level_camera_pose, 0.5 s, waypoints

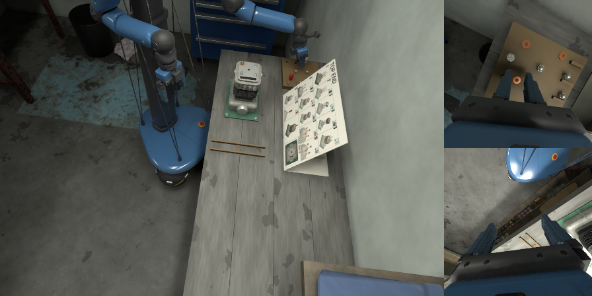R -126 853 763, 8 99 -6, 60 0 80, 94. L 487 987 1126, 33 94 5, 15 0 -99, 28. Base. Camera 1046, 7 86 51, 100 -8 0
R469713441508599494560500580094 L622747531533594505515500401028 B500500500

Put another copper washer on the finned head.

R468713441 L622752531
